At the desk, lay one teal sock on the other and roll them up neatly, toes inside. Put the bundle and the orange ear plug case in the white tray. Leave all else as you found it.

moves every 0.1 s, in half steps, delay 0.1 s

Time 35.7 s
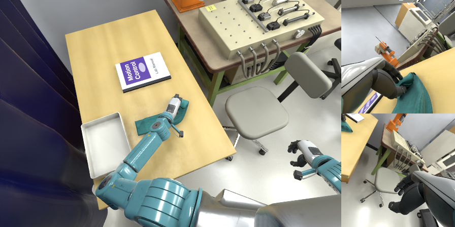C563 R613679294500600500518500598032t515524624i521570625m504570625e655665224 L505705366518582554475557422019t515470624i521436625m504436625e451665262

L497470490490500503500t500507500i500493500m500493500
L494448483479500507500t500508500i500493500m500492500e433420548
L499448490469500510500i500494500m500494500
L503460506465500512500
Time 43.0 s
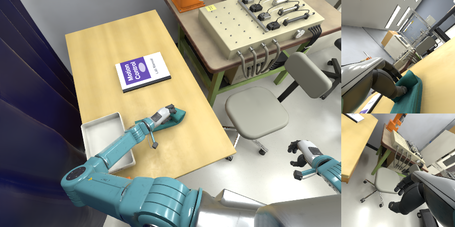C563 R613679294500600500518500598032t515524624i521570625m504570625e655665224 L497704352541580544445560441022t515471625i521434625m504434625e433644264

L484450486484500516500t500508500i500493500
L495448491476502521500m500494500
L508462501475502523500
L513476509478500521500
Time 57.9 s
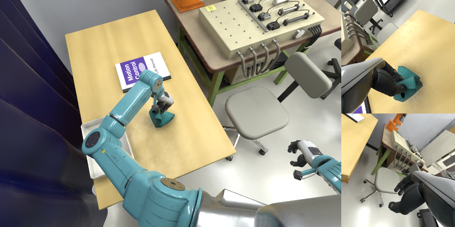C563 R613679294501600500518500598032t515524624i521570625m504570625e654665224 L483692350460590481419456462002t515467625i523452625m504448626e445640292

L549522522492502519500e568518546
L543526519494500517500
L538526518494500515500
L536530516495500513500
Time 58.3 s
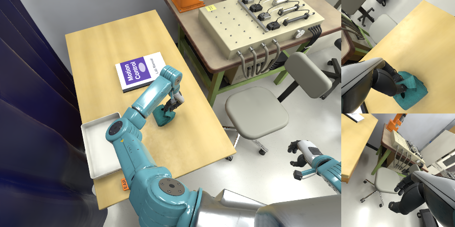C563 R613679294500600500518500598032t515524624i521570625m504570625e655665224 L494697355447581475427441466002t515467625i523452625m504448626e459644303

L530528513495500511500i498508497
L517518506499500506500t501491497i498500499m500498499
L504506502t501500499i499489501m500491500
Lt501505499i499484500m500488499
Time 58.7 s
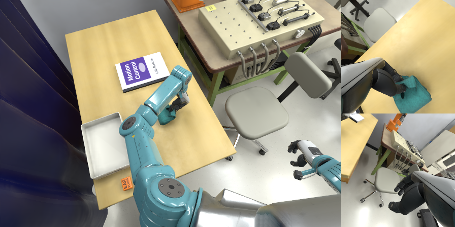C563 R613679294500600500518500598032t515524624i521570625m504570625e655665224 L499701358441576473431435467003t514467625i522451625m504446625e469646307

Lt501507499i499484499m500488500
Lt500506500m500493500
Lt500502500i500496500m500497501
hold
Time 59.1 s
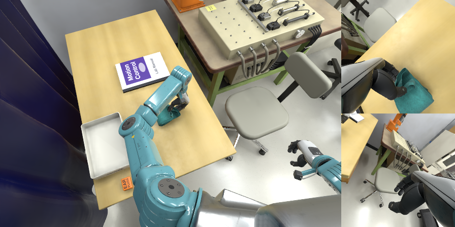C563 R613679294500600500518500598032t515524624i521570625m504570625e655665224 L499701357442577473431436467023t515472624i521434625m504434625e469646307

L504492502500500498500t500504500i500497500m500497500
L519466510503500494500t500509500i500491500m500491500
L526444513506500485500t500514500i500486500m500486500
L509440505509500477500t500517500i500483500m500484500
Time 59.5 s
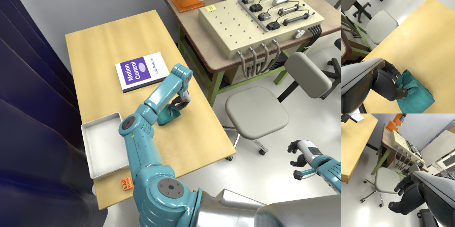C563 R613679294500600500518500598032t515524624i521570625m504570625e655665224 L501697359444579474429439466034t515478624i521428625m504428625e469646308

L485450492513500470500t500519500i500482500m500483500
L470462485514500466500t500519500i500483500m500482500
L466472484514500466500t500515501i500486501m500481500
L462482484514500466500t500514499i500486499m500484500
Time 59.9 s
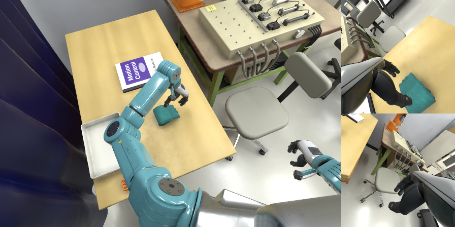C563 R613679294500600500518500598032t515524624i521570625m504570625e655665224 L499688358463591483417459461079t515500625i521406626m504406626e458644303

L457490481514500466500t500510498
L449496478514500466500
L453496479513500472500i500498499
L472496487508500485500
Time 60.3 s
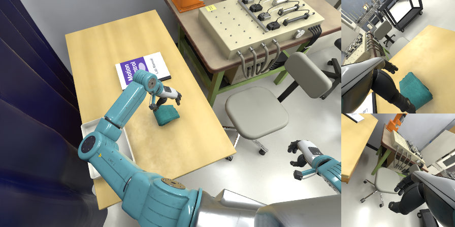C563 R613679294500600500518500598032t515524624i521570625m504570625e655665224 L491686354486599493410484458096t515512623i521395624m504394626e442640289

L492500497
hold
hold
hold
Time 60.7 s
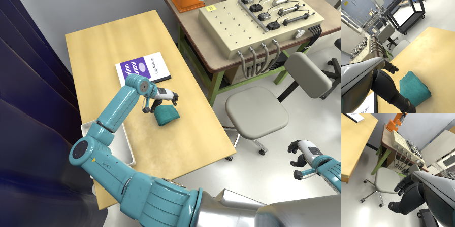C563 R613679294500600500518500598032t515524624i521570625m504570625e655665224 L489686353490599496410489458096t515513623i521398625m504394626e438638285

hold
hold
hold
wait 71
L500528504505500489500
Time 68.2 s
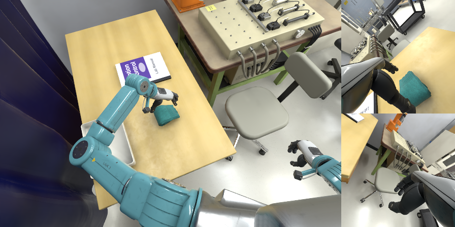C563 R613679294500600500518500598032t515524624i521570625m504570625e655665224 L489686353490599496410489458096t515512623i521396625m504394626e438638285

L499556506508500481500
L498570504506500483500
L500570502
L502570502
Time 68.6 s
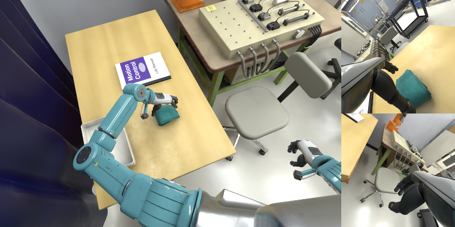C563 R613679294500600500518500598032t515524624i521570625m504570625e655665224 L489697354500600499409500458096t515512623i521396625m504394626e439643281

L500566500
L500548500
L500530500
L500512500
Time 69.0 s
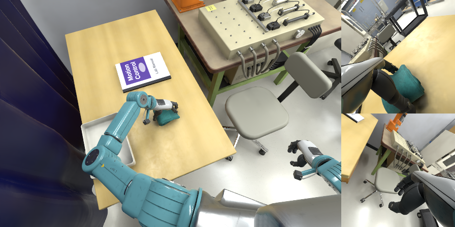C563 R613679294500600500518500598032t515524624i521570625m504570625e655665224 L489709354500600499409500458096t515513623i521396625m504394626e443649281

hold
hold
Lt500491502i500503501m501503500
Lt500486502i500508501m501508500
Lt500483501i500511500m500512499
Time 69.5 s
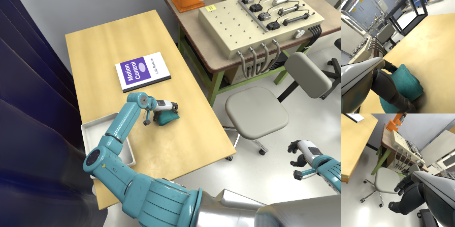C563 R613679294500600500518500598032t515524624i521570625m504570625e655665224 L489710354500600500409500458096t515511623i521396625m504394626e444650281

Lt500488500m500511499
L500502500t500489500i500505499m500511500
Lt500488500i500507499m500513500
Lt500485500i500512500m500512500
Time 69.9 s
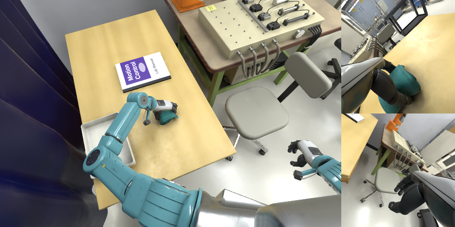C563 R613679294500600500518500598032t515524624i521570625m504570625e655665224 L489710354500600500409499458071t515494624i521407625m504407625e444650281

Lt500487500i500511500m500512500
Lt500490500i500512500m500512500
Lt500491500i500512500m500512500
Lt500492500i500512500m500512500
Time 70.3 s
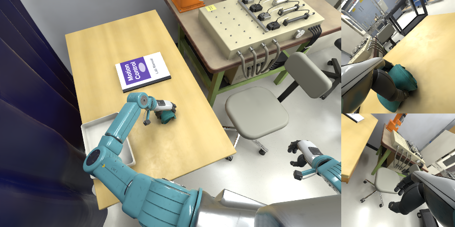C563 R613679294500600500518500598032t515524624i521570625m504570625e655665224 L489710354500600500409499458044t515480625i521419626m504422625e444650281

Lt500497500i500511500m500505500
Lt500495500i500506500m500506500
Lt501497499i500502499m500502499
Lt501491498i500504499m500504499
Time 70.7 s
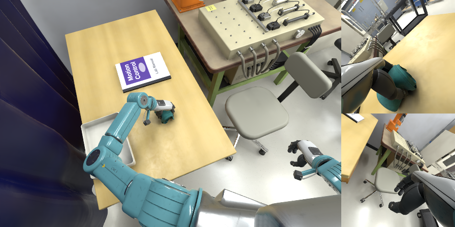C563 R613679294500600500518500598032t515524624i521570625m504570625e655665224 L489710354500600500409500458031t514477625i521431626m504431626e444650281

Lt501487497i500508498m500505498
Lt501486497
L500500500
L500498500m500504499
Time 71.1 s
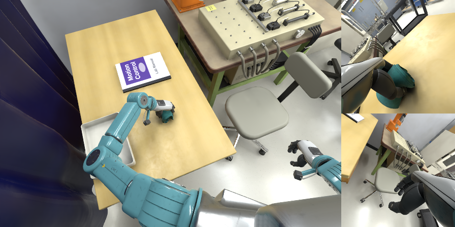C563 R613679294500600500518500598032t515524624i521570625m504570625e655665224 L489710354500600500409499458023t515471624i521434625m504433625e444650281

L500496500
hold
L500498500i500505499
L500496500
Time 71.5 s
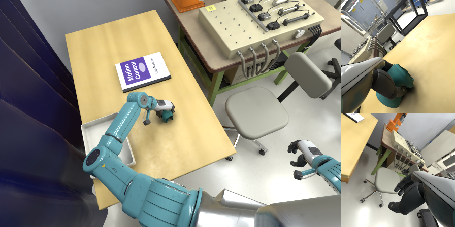C563 R613679294500600500518500598032t515524624i521570625m504570625e655665224 L489709354500600500409499458022t515470624i521434625m504433625e443650281

hold
L500496500
hold
L500494500t501493498
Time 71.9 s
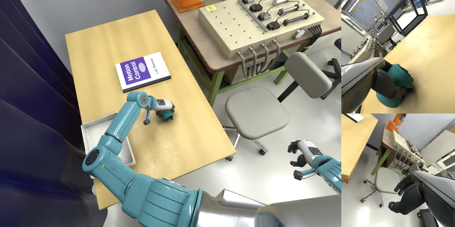C563 R613679294500600500518500598032t515524624i521570625m504570625e655665224 L489708354500600500409499458022t515470624i521434625m504433625e443649281

L500478500
L500458500
L500438500t501493499
L500426500
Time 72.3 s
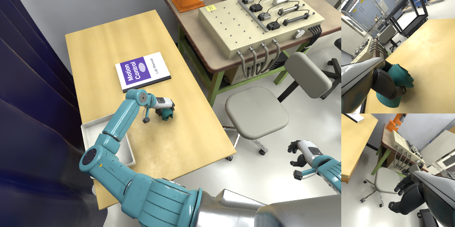C563 R613679294500600500518500598032t515524624i521570625m504570625e655665224 L489702354499600500409499458021t515470623i521434625m504433625e442647281

L500420500
L500422500
L500450500t501493498
Lt501495499i499503500
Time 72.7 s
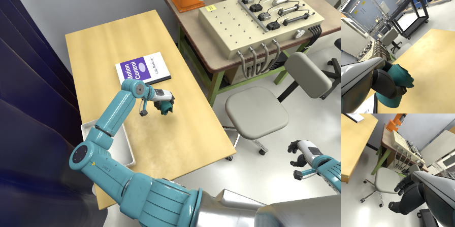C563 R613679294500600500518500598032t515524624i521570625m504570625e655665224 L489686354499600500409499458022t515471624i521434625m504433625e438640282

L500500500m500503500
Lt500496499
Li500503499
Lt500497499
Li500502499
Lt500497500i500501500
L490500497i500502499
L460502485t501494499i500503499
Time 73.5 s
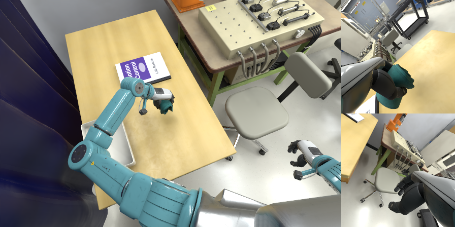C563 R613679294500600500518500598032t515524624i521570625m504570625e655665224 L489686354500600500409499458024t515473624i521434625m504434626e437639282

L430502472t501494499
L418502467502502500500t501495499i500502500
L416500468
L411502466500502500500
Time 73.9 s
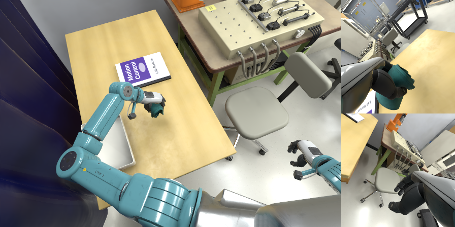C563 R613679294500600500518500598032t515524624i521570625m504570625e655665224 L477686349500600500409500458024t515473625i521434625m504434626e432635275

L407502463498502500500t500497499
L403502461i500502499m500502499
L401502461498504502500i500501500
L401502461t500496499i500502499
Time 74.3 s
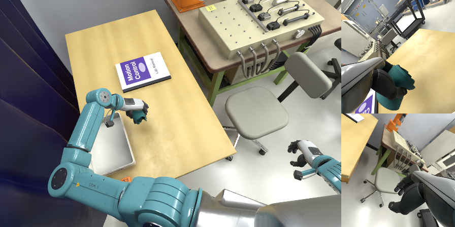C563 R613679294500600500518500598032t515524624i521570625m504570625e655665224 L458686341500600500409501460025t515474624i521434625m504434626e429636264

L403500461t501492499i500504499m500503499
L405502461498502500500t501490498i500506499m500504499
L409504462t501489498m500505499
L415510466500502502500t501492498m500504499
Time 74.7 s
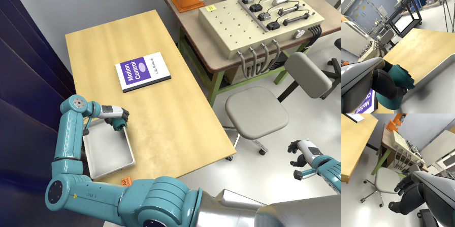C563 R613679294500600500518500598032t515524624i521570625m504570625e655665224 L437686333500600500408500461023t515472624i521434625m504434626e428637258

L422514469500502502500t500494499i500503499m500503499
L426522470t500496499i500502499
L435530475498502502500t500497499m500502499
L462544484496502504500t500498500i500501500e500494516
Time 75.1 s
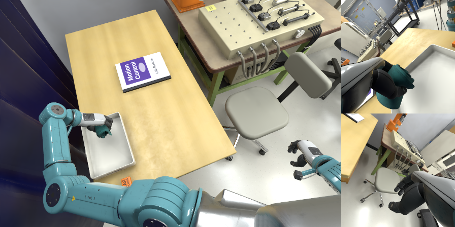C563 R613679294500600500518500598032t515524624i521570625m504570625e655665224 L422688327500600501407500462022t515471624i521435625m504434626e428636258

L487554495495502511500
L502556502494500517500
L511552505492500521500
L517540508489500527500t500497499
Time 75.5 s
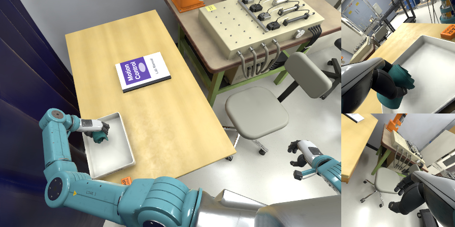C563 R613679294500600500518500598032t515524624i521570625m504570625e655665224 L415699324494600497407493464025t515473625i521433625m504434626e429636260

L521528510488500534500i500501500
L525516509488500536500
L523508507489500529500t500497500m500501500
L513502505495500513500t500505500i500494500m500493500
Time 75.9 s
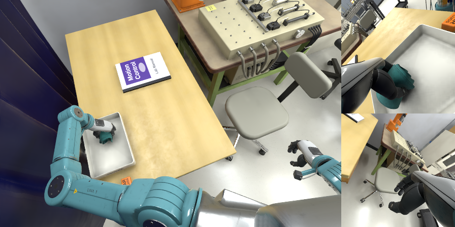C563 R613679294500600500518500598032t515524624i521570625m504570625e655665224 L419706325472595489411470465025t515474625i521433626m504434625e428636260

L504498502502500498500t500516500i500483500m500484500
L500496498505500489500t500521500i500479500m500480500
L498496498505500489500t501519499i500483499m500482499
L498496500503500492500t500510499i500492499m500490499
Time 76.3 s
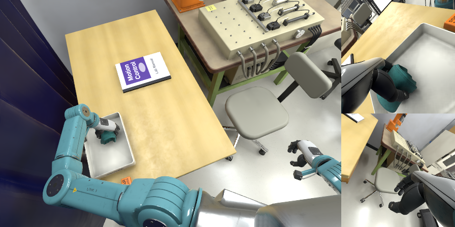C563 R613679294500600500518500598032t515524624i521570625m504570625e655665224 L420706326469594488412467466053t515487625i521418626m504420626e428635260

L498498500503500492500t500503500
L498498500503500490500
L498496498503500490500t500499500
L498496500503500492500
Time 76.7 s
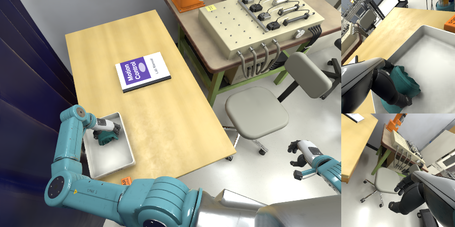C563 R613679294500600500518500598032t515524624i521570625m504570625e655665224 L420705326475596490410473465072t515497625i521410625m504410625e429636260

L498496500503500492500
L500496500503500492500
L498496498503500492500
L498498498505500491500
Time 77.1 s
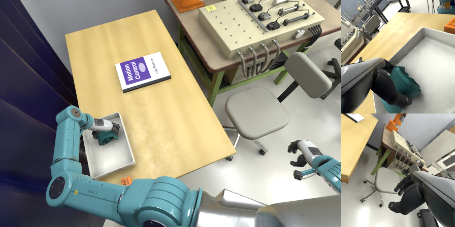C563 R613679294500600500518500598032t515524624i521570625m504570625e655665224 L420704326482598493409480464071t515496624i521410625m504410625e429637260

L498498500505500491500
L498498500503500492500
L500490500501500492500
L500474498501500494500
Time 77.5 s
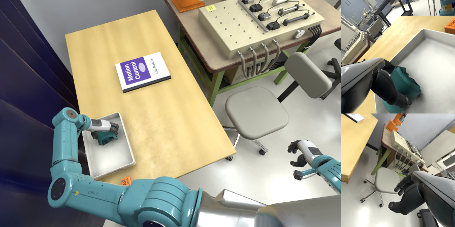C563 R613679294500600500518500598032t515524624i521570625m504570625e655665224 L420704326488599496408487464071t515496624i521410625m504410625e429638260

L498458498502500496500
L498450500501500494500
L498444500503500492500e489480493
L498436498505500489500
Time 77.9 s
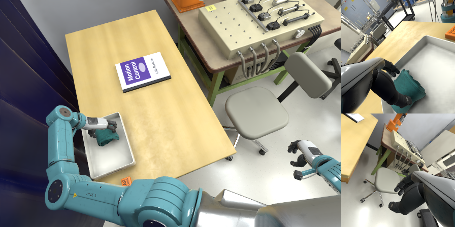C563 R613679294500600500518500598032t515524624i521570625m504570625e655665224 L420696326492600497407492464071t515496624i521410625m504410625e428636259

L498436498505500487500
L500460500
hold
L500500500
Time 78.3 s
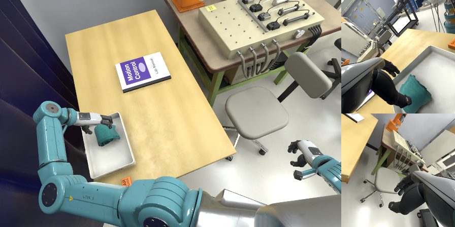C563 R613679294500600500518500598032t515524624i521570625m504570625e655665224 L420685326499600500407500463071t515496624i521410625m504410625e427634258

hold
hold
L520510465500498500500t500499500i500503500m500501500
L538518431500496500500t500498500
L546514410500494500500t501493500i500505500m500502500
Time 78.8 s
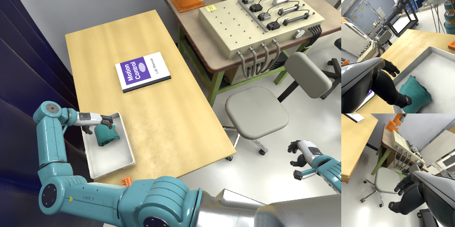C563 R613680294500600500518500598032t515524624i521570625m504570625e655665224 L421685324500600500407500463070t515496624i521411625m504410625e427635255

L548506412500494500500t500499500i500501500m500501500
L550504412500494498500t500499500m500502500e528518398
L548502412500494498500t500502500
L548500412500494498500
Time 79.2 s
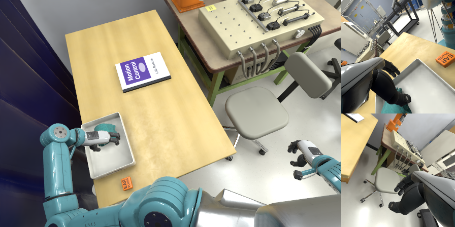C563 R613679294500600500518500598032t515524624i521570625m504570625e655665224 L431687305499600500409499459065t515492624i521414625m504411625e432642233

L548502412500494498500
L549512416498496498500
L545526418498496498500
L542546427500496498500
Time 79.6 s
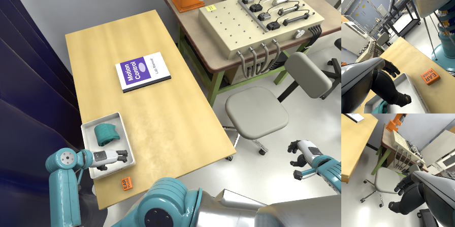C563 R613679294500600500518500598032t515524624i521570625m504570625e655665224 L442688287499600500411499455065t515493624i521414625m504412625e442643213

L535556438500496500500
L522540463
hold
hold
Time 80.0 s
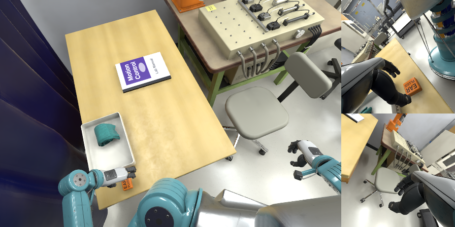C563 R613679294500600500518500598032t515524624i521570625m504570625e655665224 L449697274499600500412499453065t515493624i521414625m504412625e454645201

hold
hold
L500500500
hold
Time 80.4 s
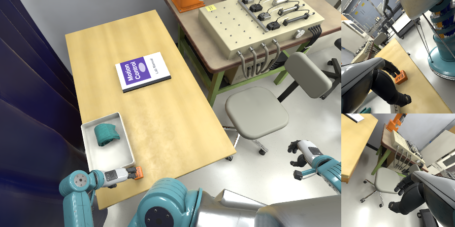C563 R613679294500600500518500598032t515524624i521570625m504570625e655665224 L449698274499600500412499453065t515493624i521414625m504412625e453645201

hold
L525500521500508500500
L547500543500518500500
L559500556500522500500
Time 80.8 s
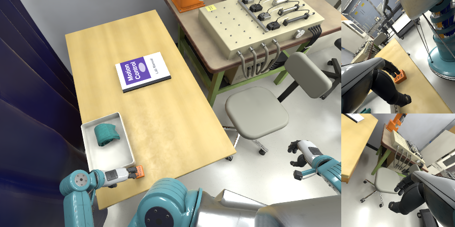C563 R613679294500600500518500598032t515524624i521570625m504570625e655665224 L451698275499600500411499455065t515493624i521414625m504413625e453646202

L554500552500520498500
L536498532500512500500
L513498511500506500500
L502500500
